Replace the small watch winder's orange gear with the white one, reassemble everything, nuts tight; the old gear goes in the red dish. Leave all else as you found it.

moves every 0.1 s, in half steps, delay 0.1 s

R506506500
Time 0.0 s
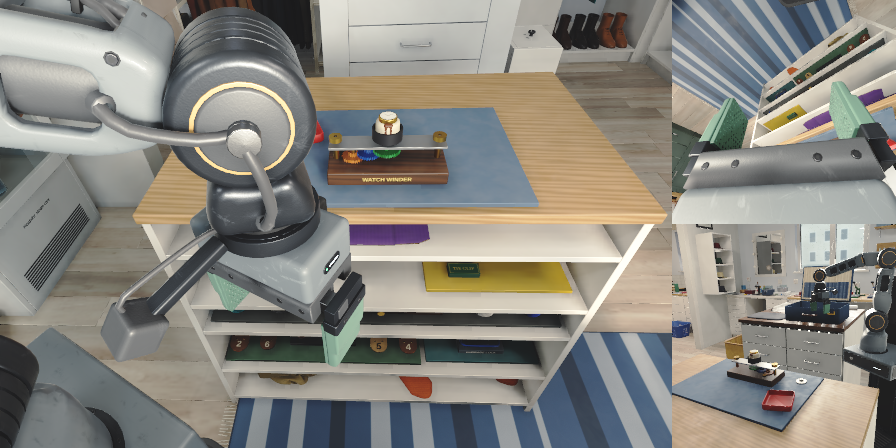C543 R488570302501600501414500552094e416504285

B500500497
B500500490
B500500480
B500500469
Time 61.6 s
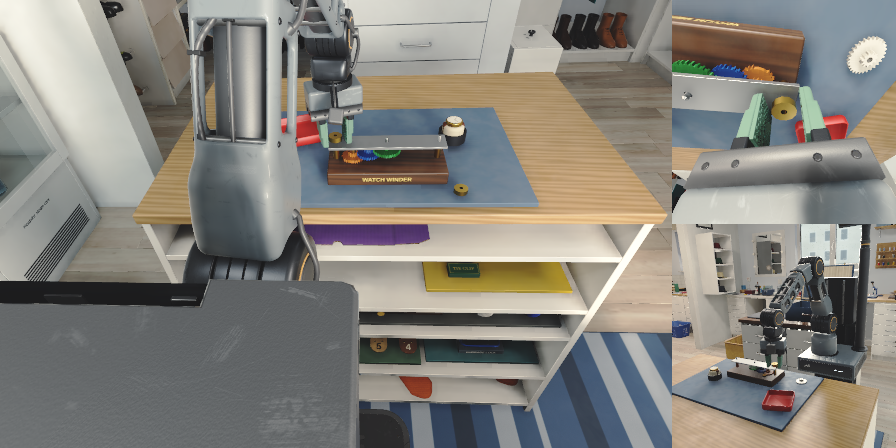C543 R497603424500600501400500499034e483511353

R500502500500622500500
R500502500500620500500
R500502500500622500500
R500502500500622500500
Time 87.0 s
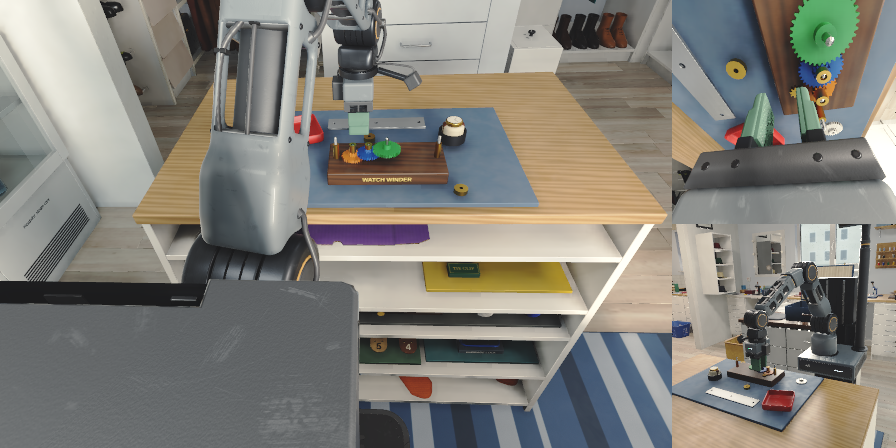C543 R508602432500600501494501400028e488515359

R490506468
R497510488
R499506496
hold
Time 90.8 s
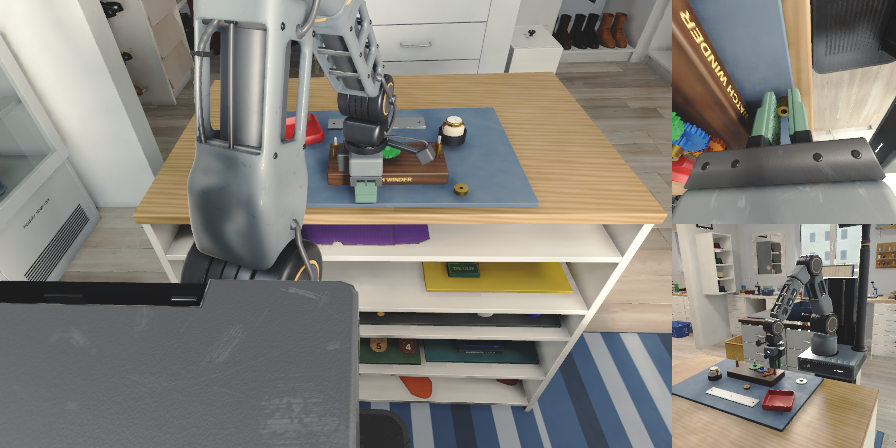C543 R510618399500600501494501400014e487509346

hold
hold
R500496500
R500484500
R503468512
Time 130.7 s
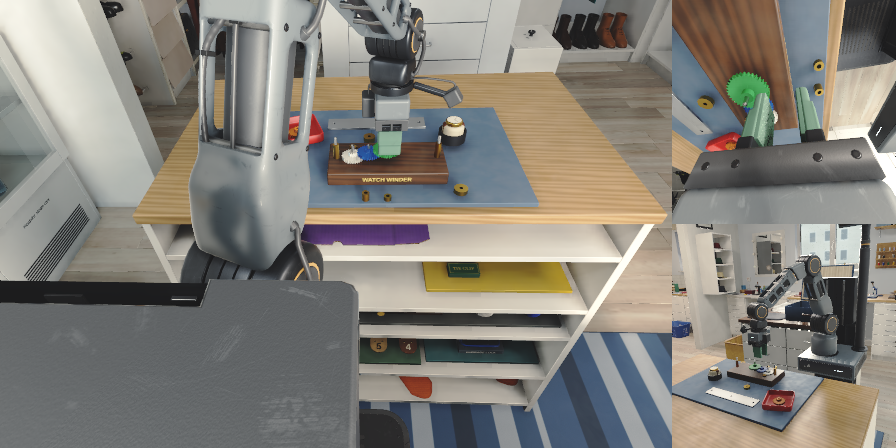C543 R521600409500600501495501400027e488508344

R498560459
R500546484
R499526496
hold
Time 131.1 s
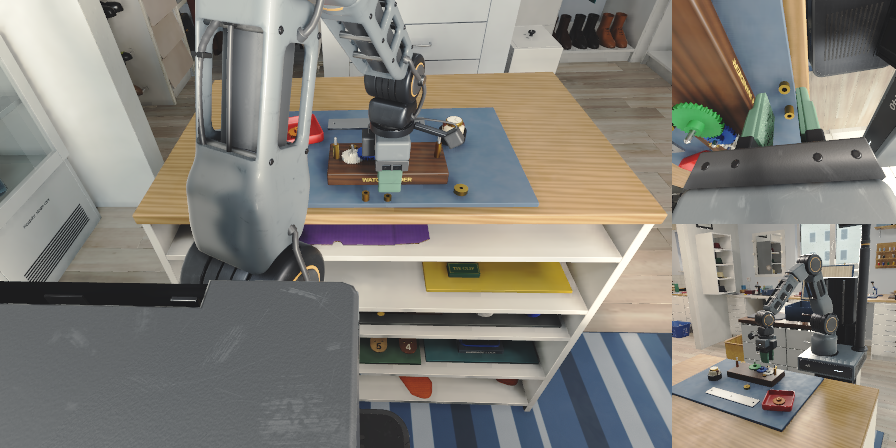C543 R520611399500600501495501400027e489508343

hold
hold
hold
hold
R500514500
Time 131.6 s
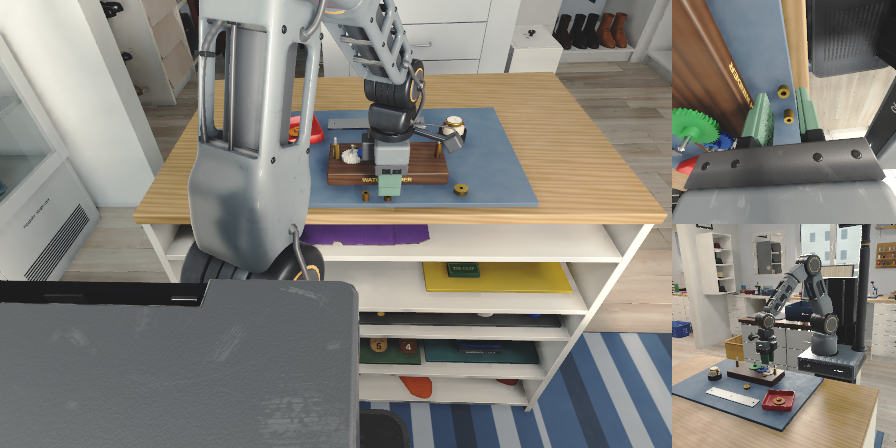C543 R520612399500600501495501400027e489508343

R501526502
R500534500
R500530500500500500472
R500520500
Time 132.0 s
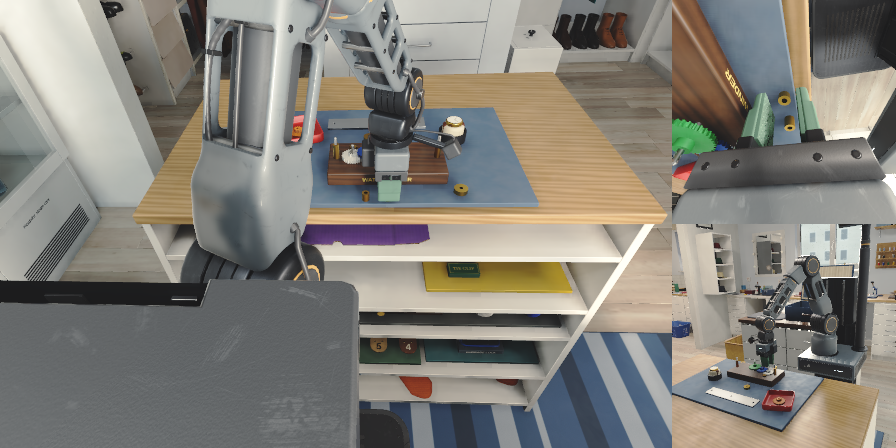C543 R520617399500600501495501400027e491509346

hold
hold
hold
hold
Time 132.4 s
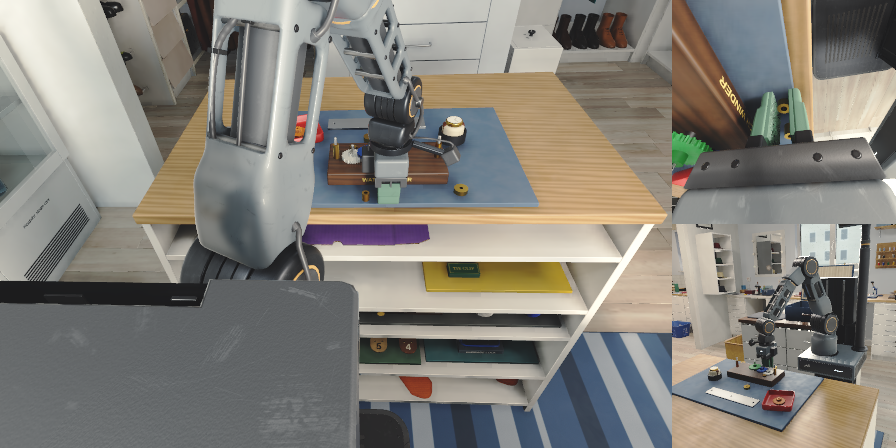C543 R520619399500600501495501400013e492510347

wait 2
R500498500
R500488500
R499458504
R498430515
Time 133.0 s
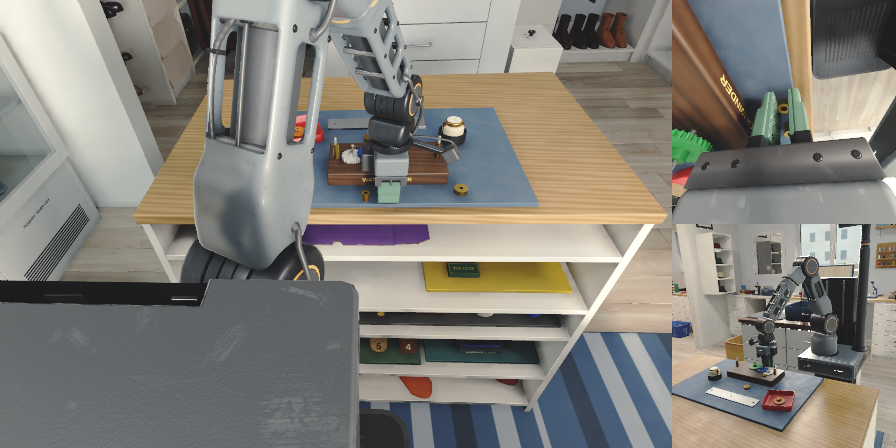C543 R520618399500600501495501400012e491510346

R488420540
R478428568
R472454592
R472482598
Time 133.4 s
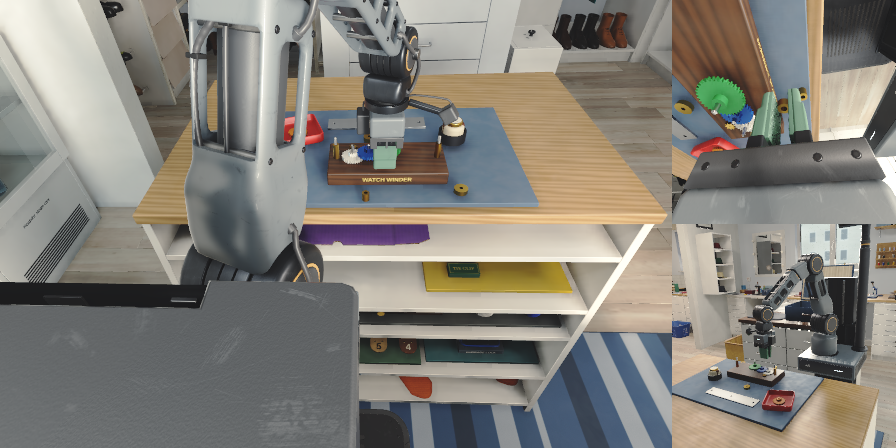C543 R518602407500600501495501400012e487508343

R478508576
R485522547
R493518520
R498510507
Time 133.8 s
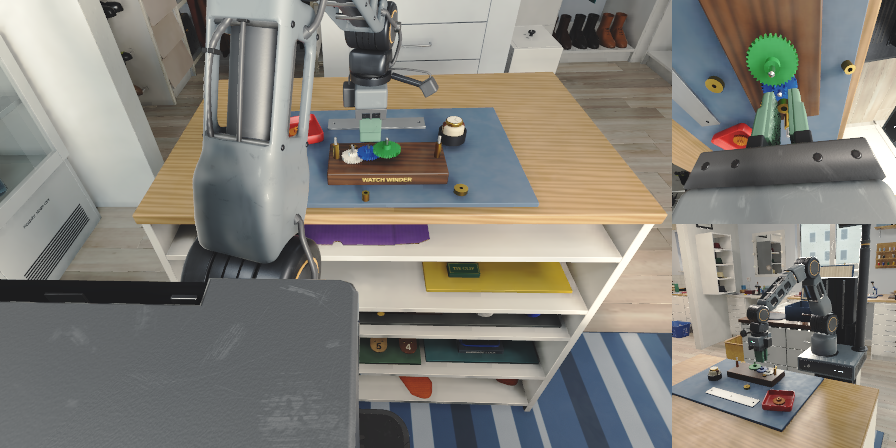C543 R513601423500600500495500400012e488512353

hold
hold
R502508499
R501514498
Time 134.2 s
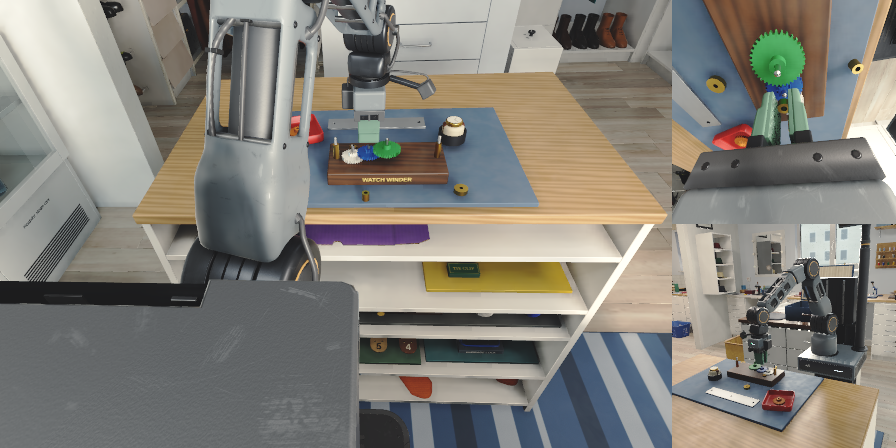C543 R513602424500600501495501400012e488512354

R501520498
R500522500
R500520500
R500514500500500500513
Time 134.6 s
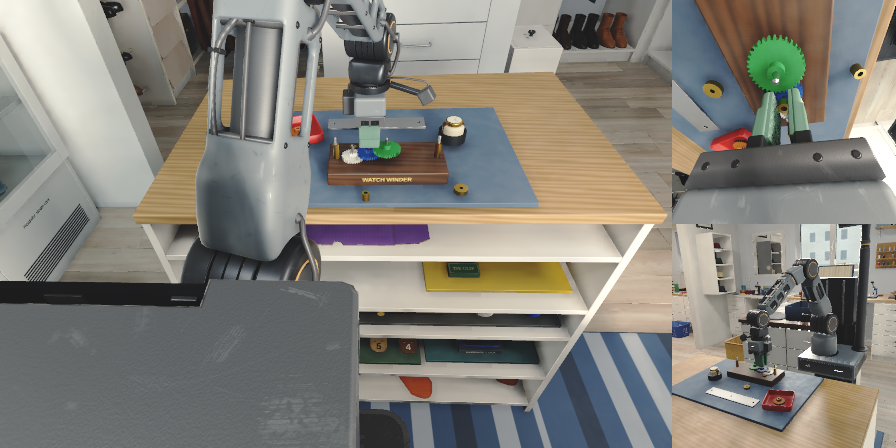C543 R513605423500600501495500400012e489513355

hold
hold
hold
hold
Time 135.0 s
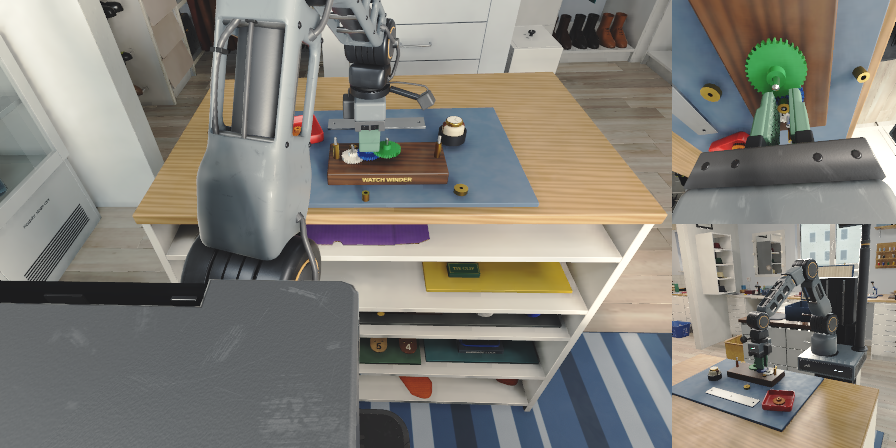C543 R513606423500600501495500400019e489513356

hold
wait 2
R500494500
R499486496
R497480480
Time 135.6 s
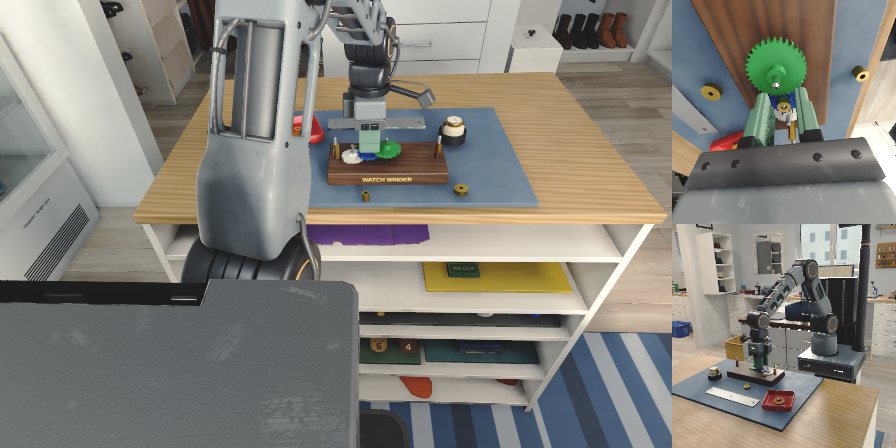C543 R513605423500600501495501400025e489513355

R496480460
R494492436
R491512418
R490532414
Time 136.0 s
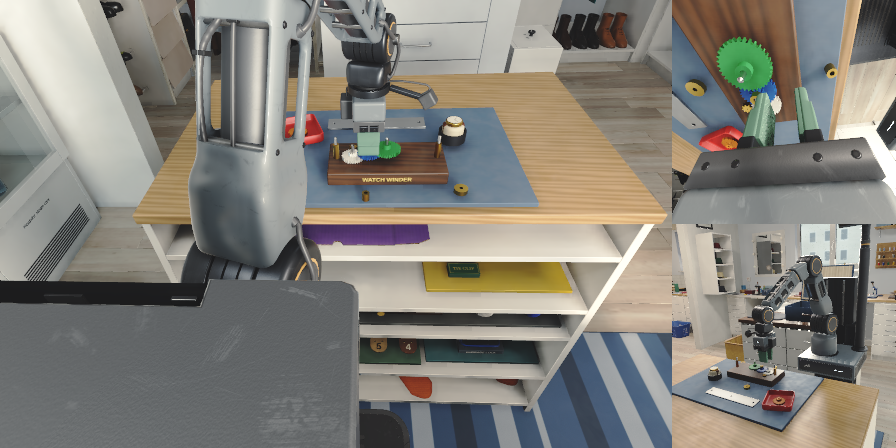C543 R512602413500600501495501400025e487509348

R491542426
R494542452
R498534478
R500522494
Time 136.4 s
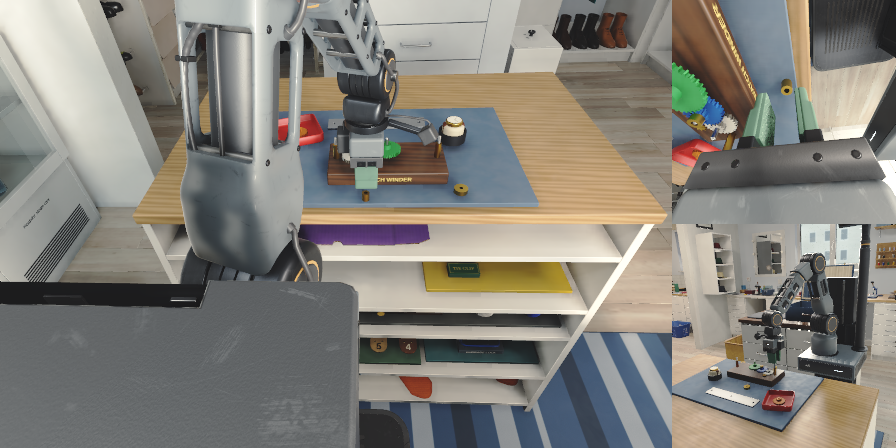C543 R510610400500600501495501400025e485507340

hold
hold
hold
R498514501
R498526501
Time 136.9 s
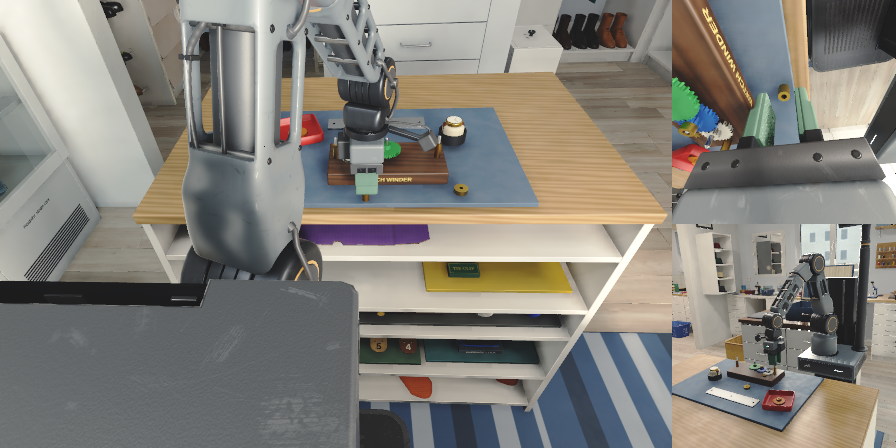C543 R510612399500600500495500400025e486507341

R500532500
R500530500500500500474
R499520498
hold
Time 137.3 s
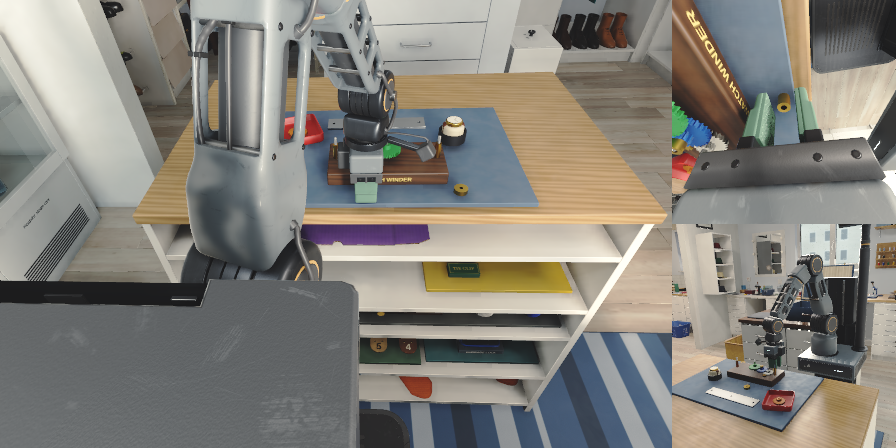C543 R510617399500600500495500400025e487508345

R500502500
hold
hold
hold
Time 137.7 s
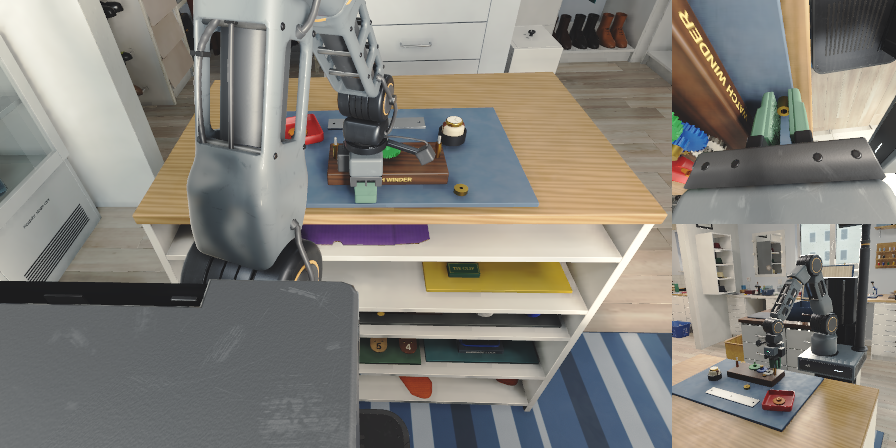C543 R510618399500600500495500400013e487509346

hold
R500498500
R499490504
R496470517
R494452534
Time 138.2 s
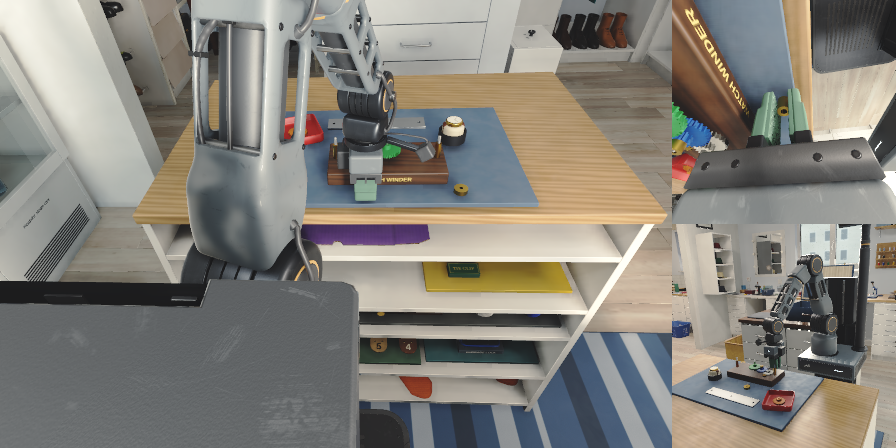C543 R510616400500600500494500400012e487508345

R490446556
R485448576
R482454583
R485462578
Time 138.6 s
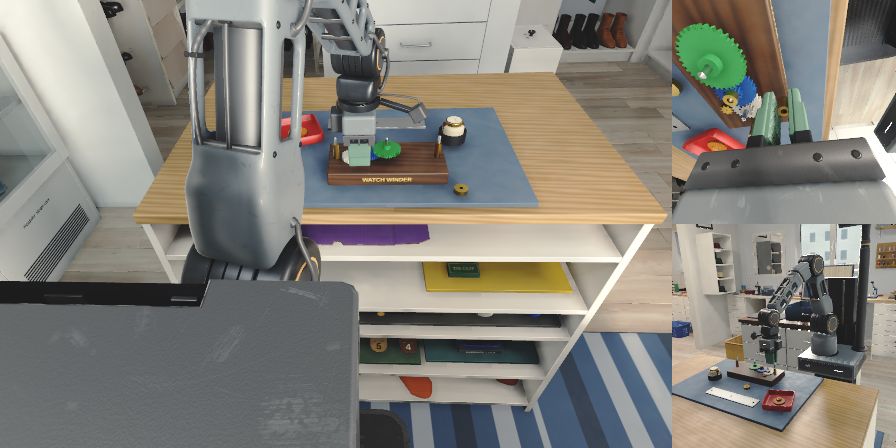C543 R507604413500600500495500400012e485508346

R490480556
R494500534
R496506516
hold
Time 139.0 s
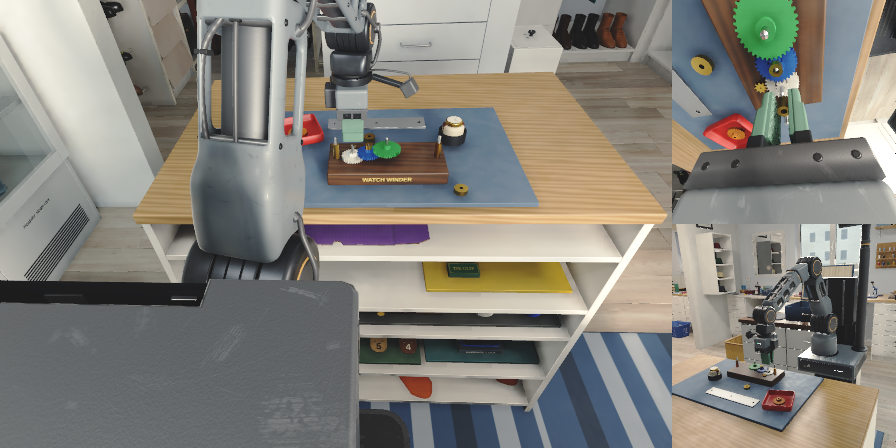C543 R505601424500600500495500400012e485511352

hold
hold
R502510499
R501516498
R499524498
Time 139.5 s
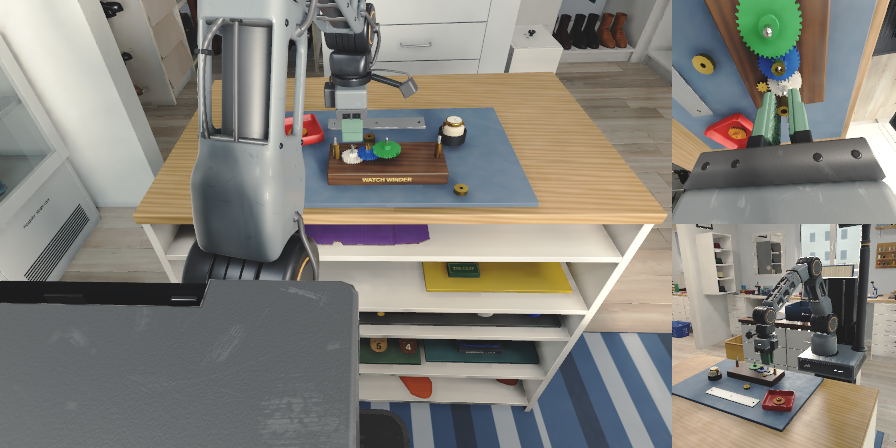C543 R505601424500600501495501400012e486511353

R500528500
R500528500
R500522500500500500513
R500512500
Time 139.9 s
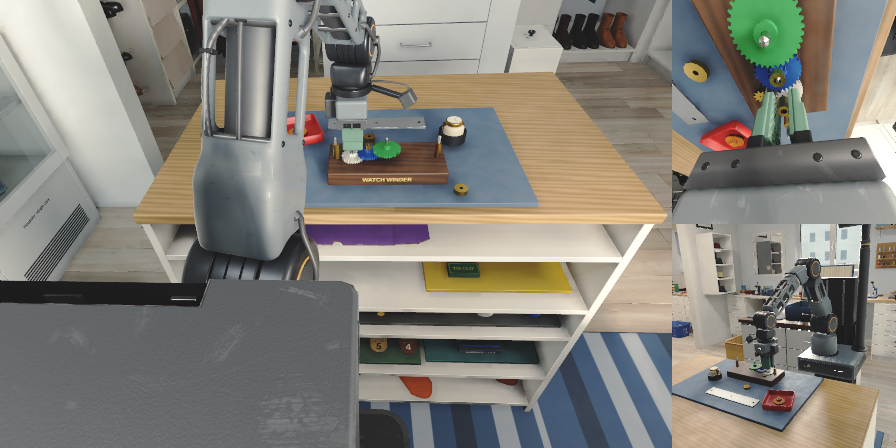C543 R505606424500600500495500400012e486512355

R500506500
hold
hold
hold
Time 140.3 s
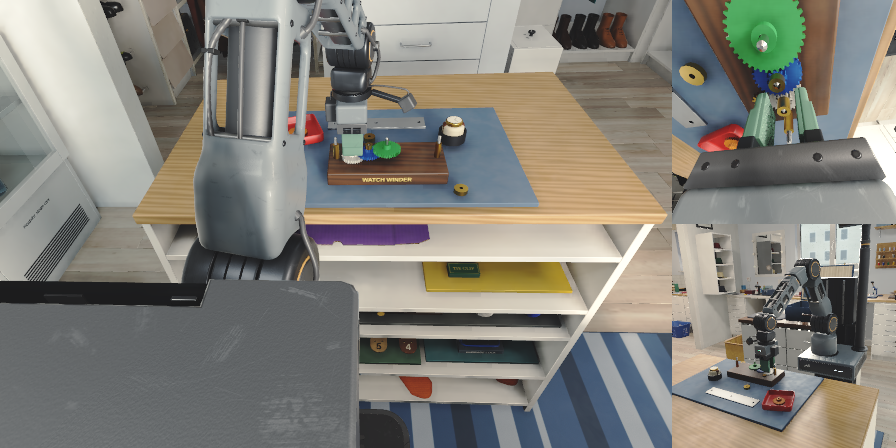C543 R505608424500600500495500400025e486513356

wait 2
R500490500
R501478504500500500504
R506472517
R513476536500500500510
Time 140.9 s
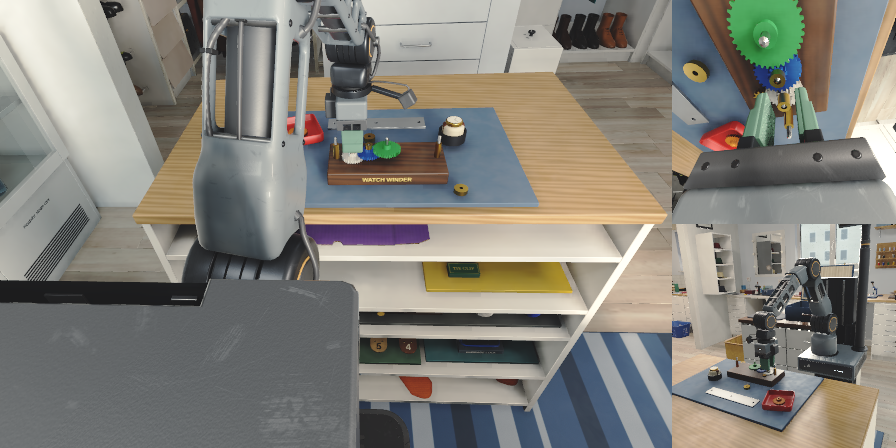C543 R505605424500600501495501400025e486512355

R522492562
R527508582500500500512
R529518590
R531520587500500500507
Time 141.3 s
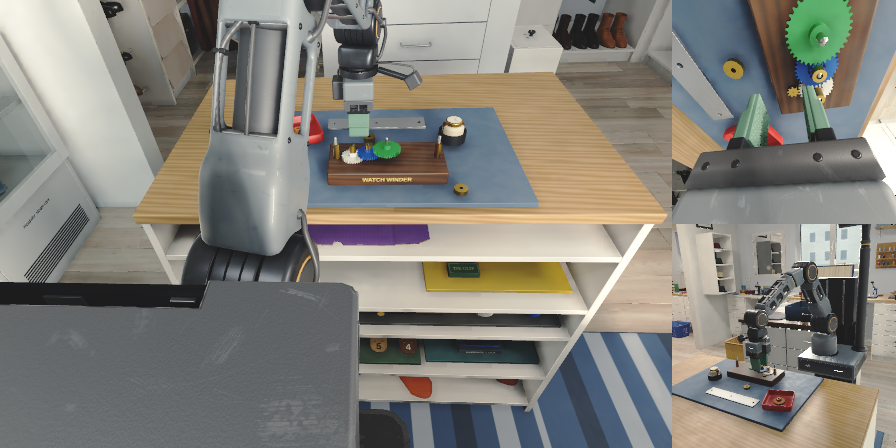C543 R509602436500600500495500400043e489517363

R531522587
R529522590502500499506
R528524586
R526524578
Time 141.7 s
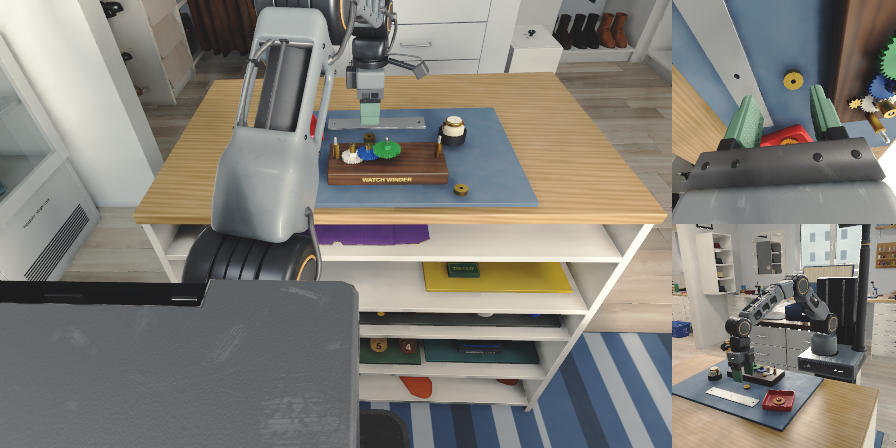C543 R516606455499600500495500400056e493531378

R518526553
R509524529
R505514511
hold
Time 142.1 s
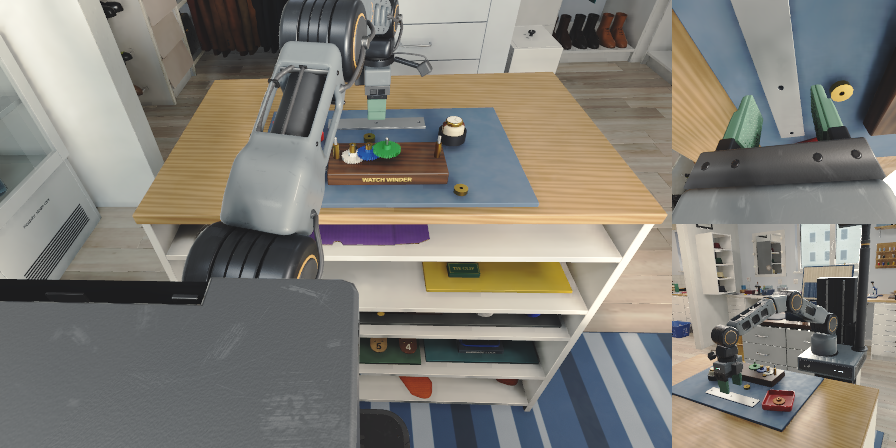C543 R520611466499600500495500400056e496546387

R500502500
hold
hold
R500508500
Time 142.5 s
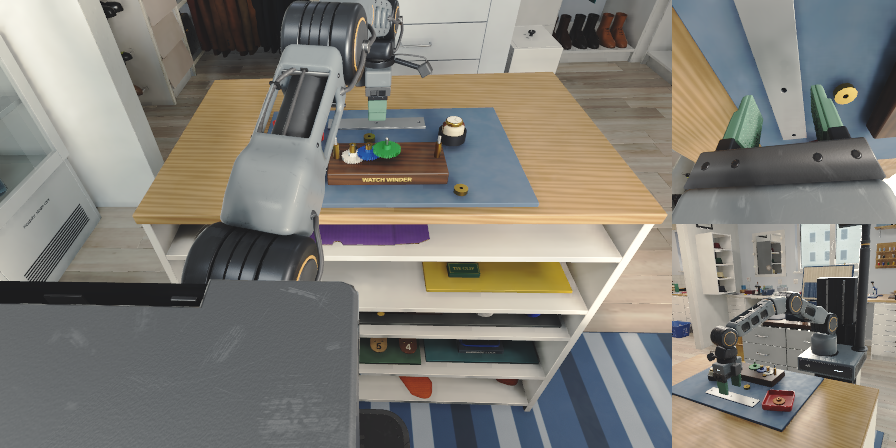C543 R520611467500600501495501400056e497546387

R500516500
R498528501
R498536501
R498532499
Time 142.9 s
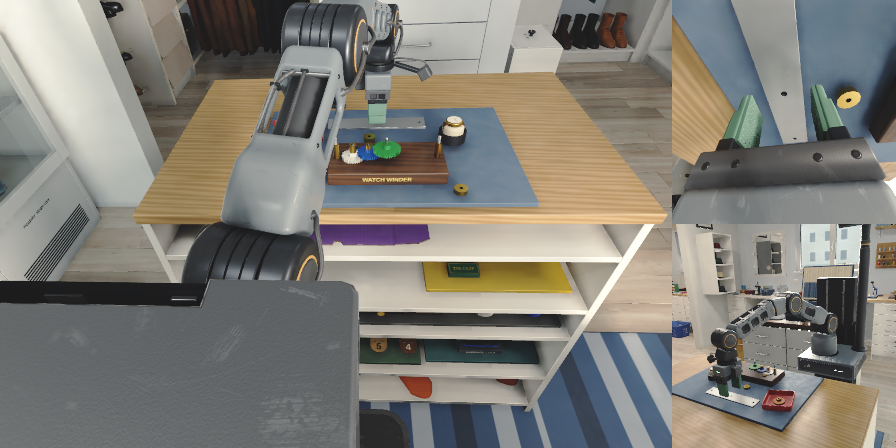C543 R520614467500600501495501400056e497547388

R499522498500500500477
R500510500
R500506500
hold
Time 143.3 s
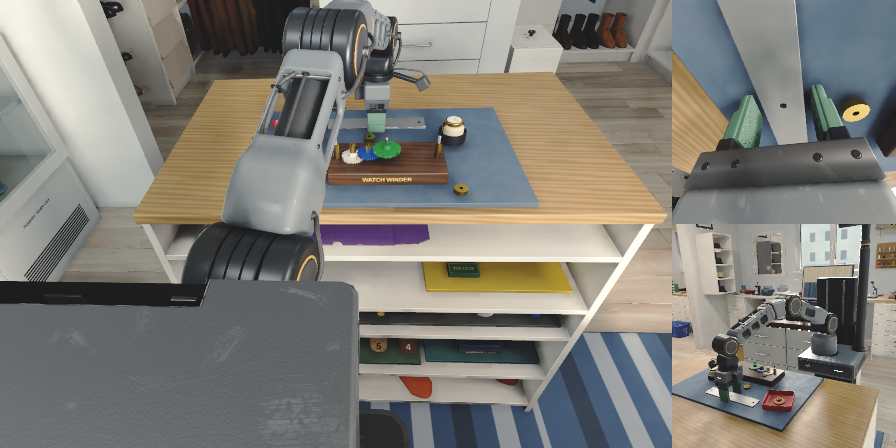C543 R520619467500600501495501400056e497549388

hold
hold
hold
hold
R500496500
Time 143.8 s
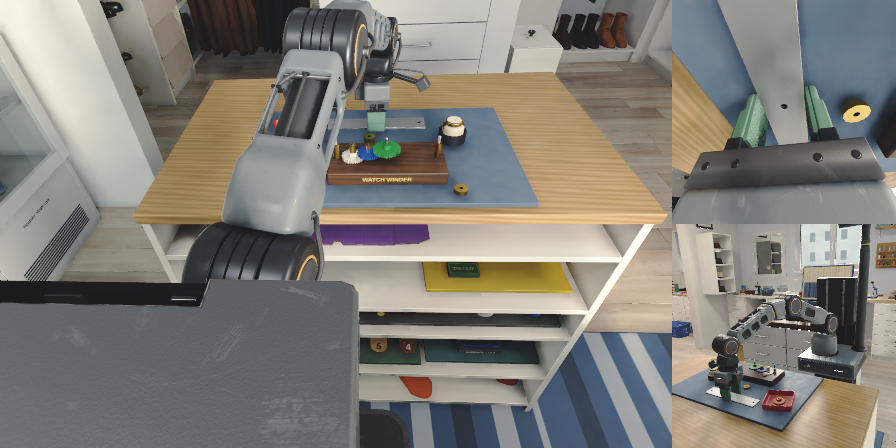C543 R520619467500600501495501400043e497549388

R499488498
R501466489
R502448475
R503442450
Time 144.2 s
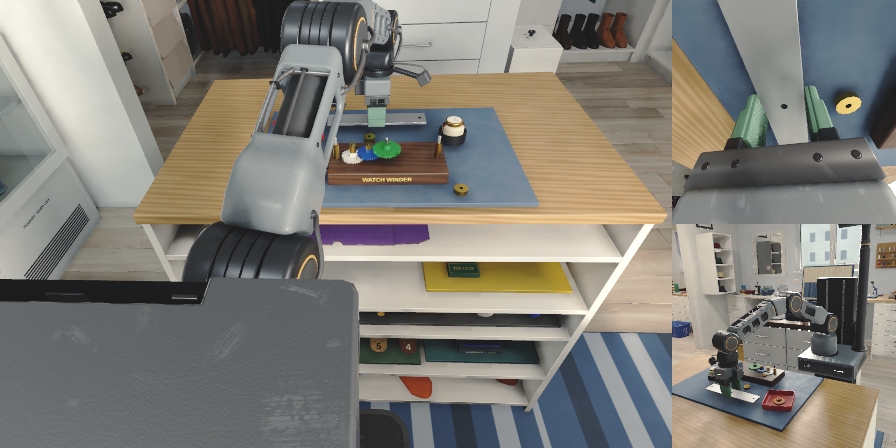C543 R520614465500600501495501400043e497546387

R504448427
R504458412
R503468406
R502472404
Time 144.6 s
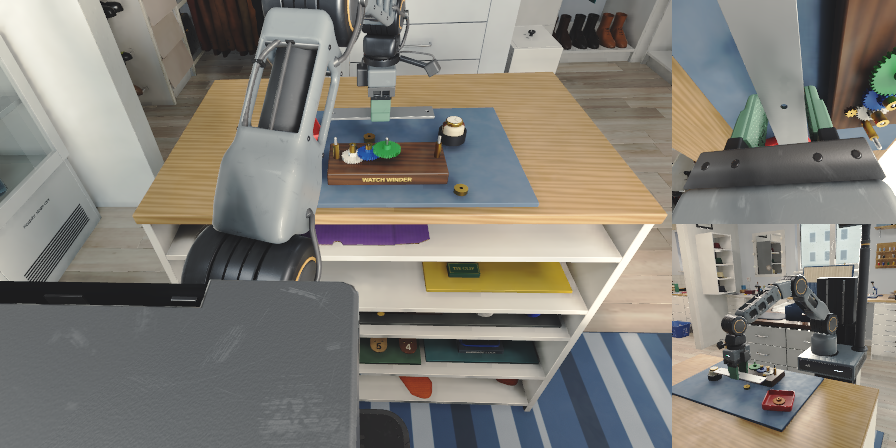C543 R520604450500600501495501400043e495530376

R505472406
R503476408
R503482415
R502494437
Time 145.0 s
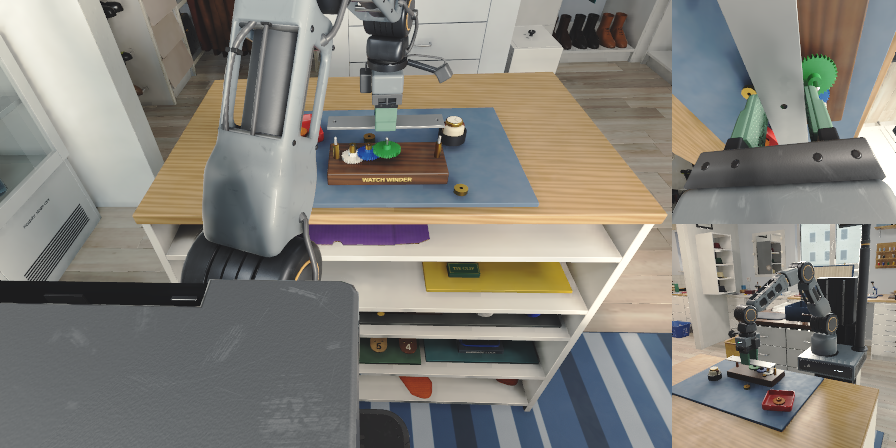C543 R521598430500600501495501400043e492516360

R503506464
R502508485
R501504496
hold
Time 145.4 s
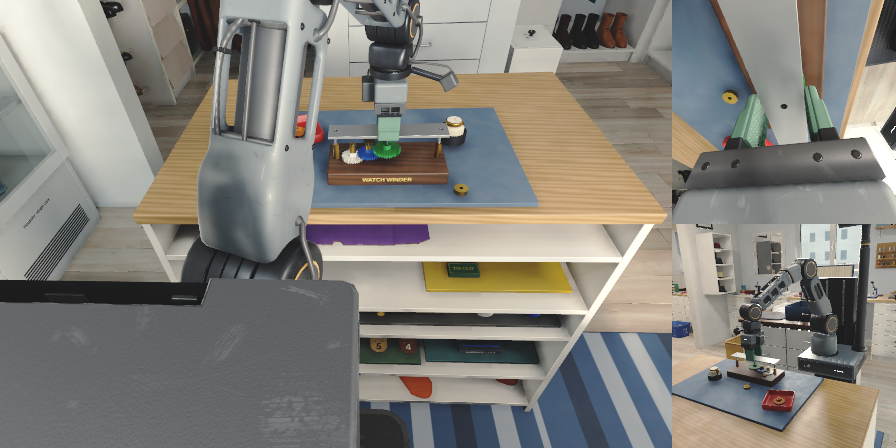C543 R521598423500600501495501400043e491512353

hold
hold
R498506501
R498510501
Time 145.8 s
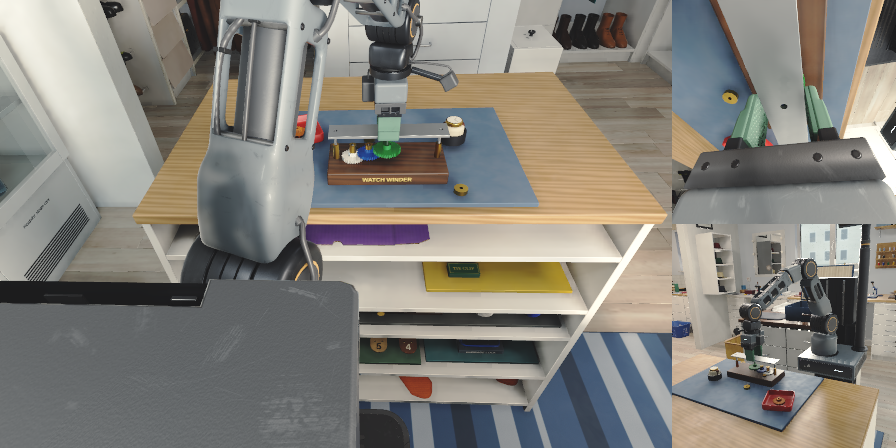C543 R521598423500600501495501400043e491512353

R500516500
R500518500
R500514500
hold
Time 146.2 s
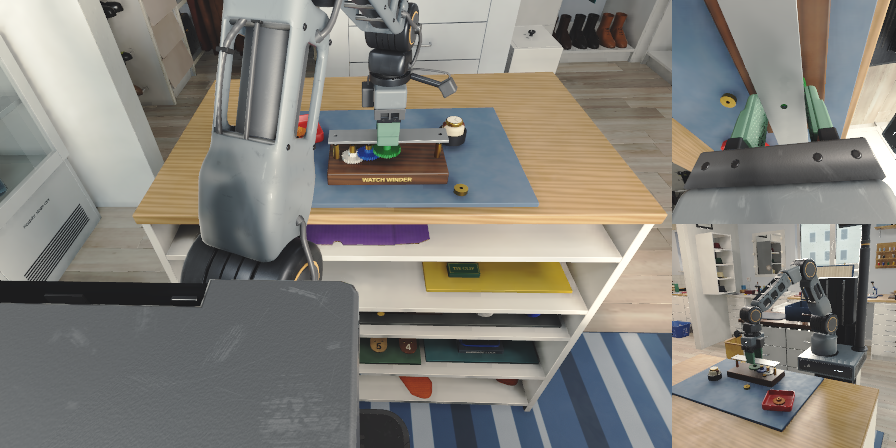C543 R521601423500600501495501400043e491513354

hold
hold
R500506500
R500512500
R500516500
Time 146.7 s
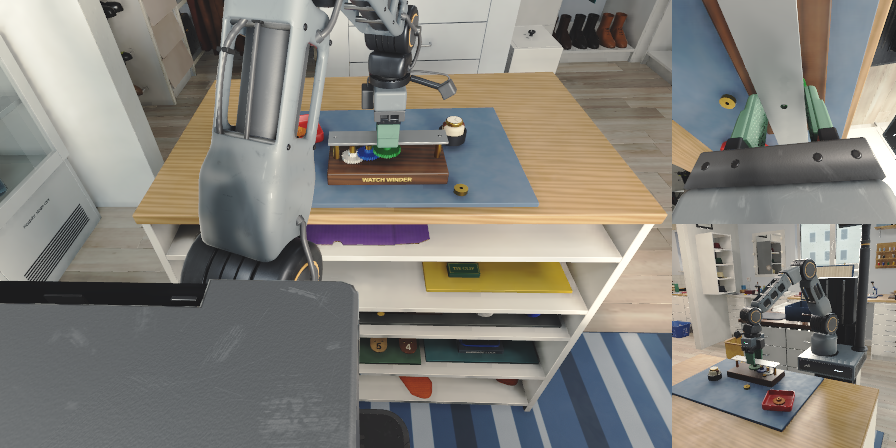C543 R521602423500600501495501400043e492513355

R500514500500500500512
R500510500
hold
hold
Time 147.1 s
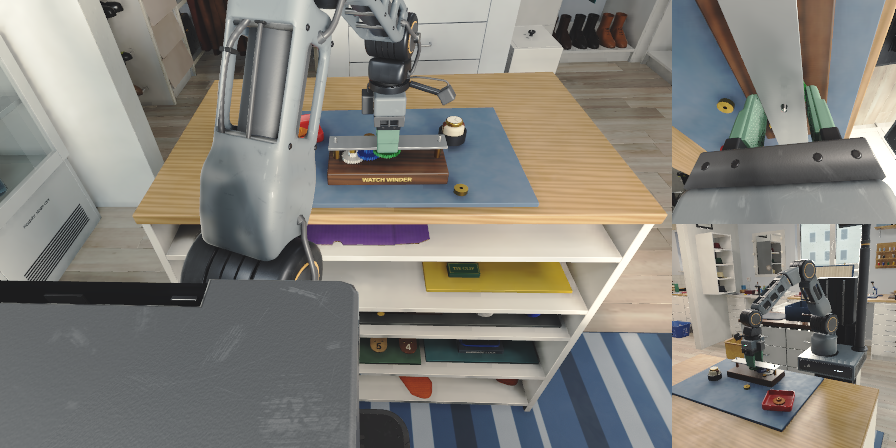C543 R521604423500600501495501400050e492514356

hold
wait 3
R500486500
R499470504500500500496
R494468524500496500500
